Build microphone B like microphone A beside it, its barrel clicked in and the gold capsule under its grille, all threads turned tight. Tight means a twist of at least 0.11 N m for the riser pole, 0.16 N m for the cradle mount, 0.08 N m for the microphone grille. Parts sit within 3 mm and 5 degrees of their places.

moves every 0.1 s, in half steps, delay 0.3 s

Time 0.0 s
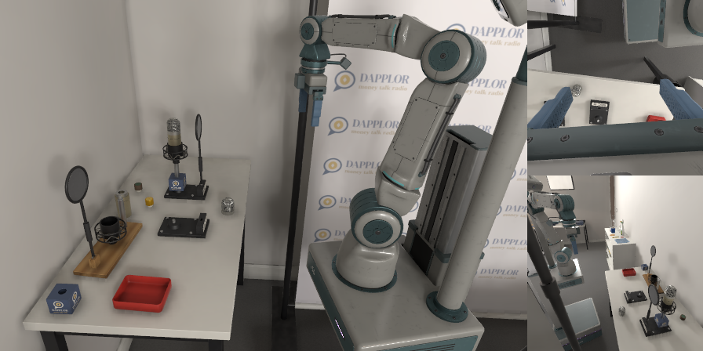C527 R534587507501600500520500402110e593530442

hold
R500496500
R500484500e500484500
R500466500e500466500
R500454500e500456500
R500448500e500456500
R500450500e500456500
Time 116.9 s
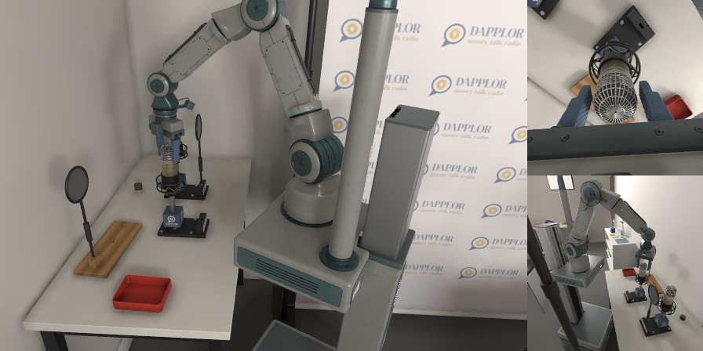C527 R431628519500600500583500444059e500518504

R500500500500392502500e514512538
R502500500500392502500
R502500500500392502500
R500500500500394500500
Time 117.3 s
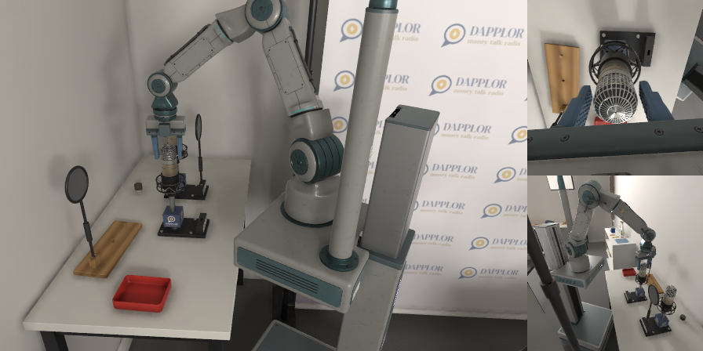C527 R431628519500600500599500510059e502520510

R500500500500412500500
R500500500500434500500
R500500500500464500500
hold
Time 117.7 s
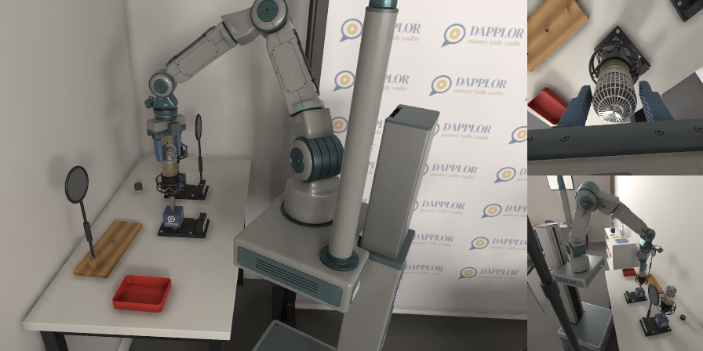C527 R431628519500600500554500584059e505523518

R500500502500498500500
R500500502500500500482
hold
hold
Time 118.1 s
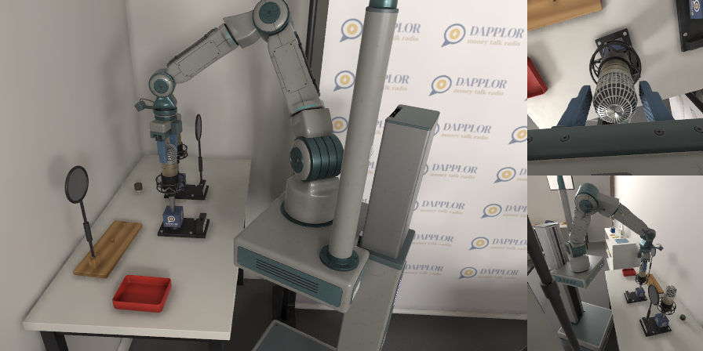C527 R431628519500600500526500597059e506525521

hold
R500500500500504502494
R500500500500524500500
R500500500500550500500
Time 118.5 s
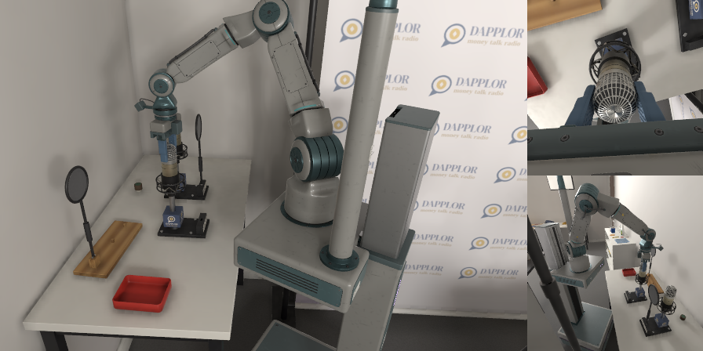C527 R431628519500600500526500597046e506525521

R500500500500578500500
R500500500500598500500
R500500500500606500500
R500500500500608498500
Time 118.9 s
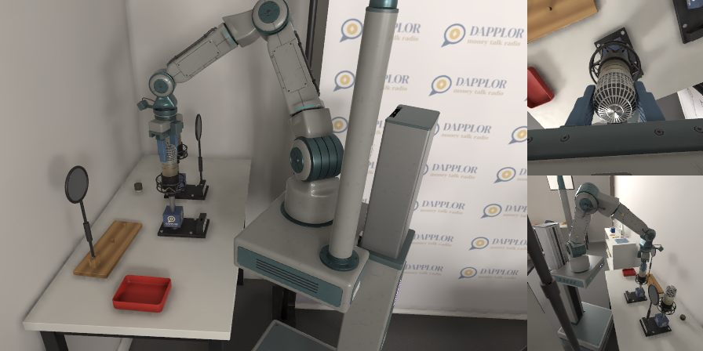C527 R431628519500600500543500590046e505523519

R500500500500608498500
R500500500500608500500
R500500500500608500500
R500502500500608498500
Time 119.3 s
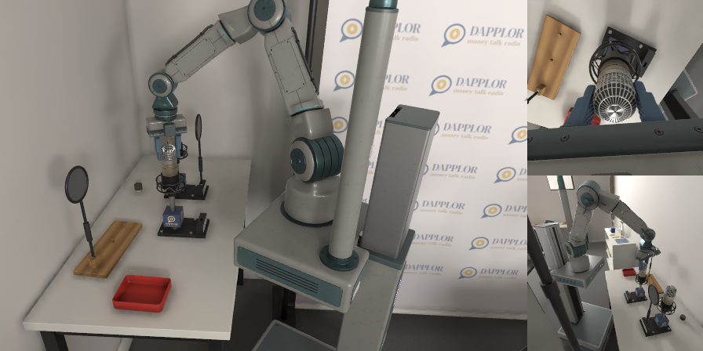C527 R431628519500600500593500537046e503520512

R500502500500608498500
R502502500500610498500
R502502500500610498500
R500502500500608498500
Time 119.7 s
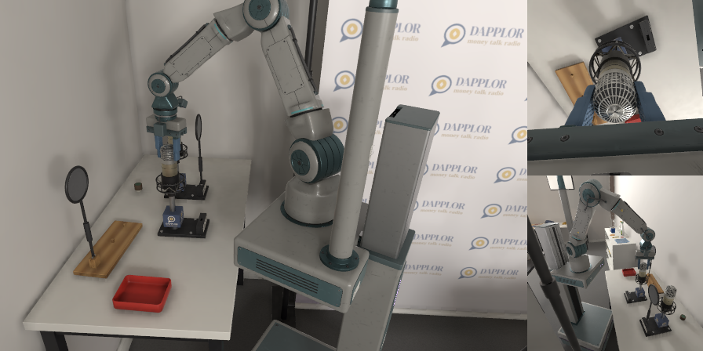C527 R431628519500600500591500460046e500518505

R500502500500608498500
R502502500500608500500
R502502500500608500500
R500502500498608498500
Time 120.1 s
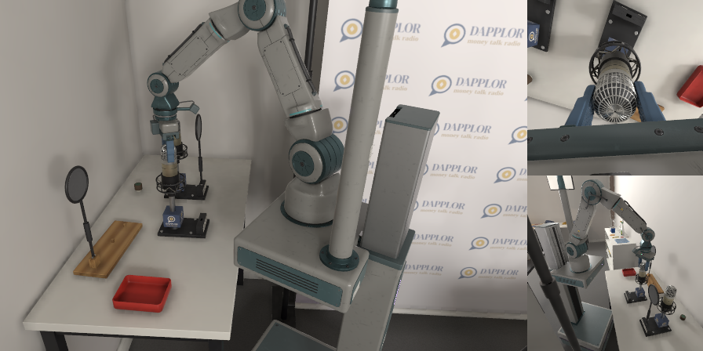C527 R431628519500600500535500406046e498517499

R500502500498608498500
R500502500500608500500
R502502500500608500500
R502502500500608500500
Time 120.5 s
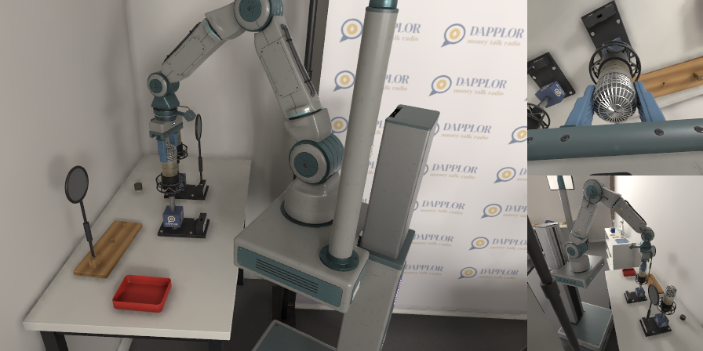C527 R431628519500600500457500410046e496516494

R500502500498608498500e494502485
R500502500498610498500
R500502500500610500500
R500502498500608500500
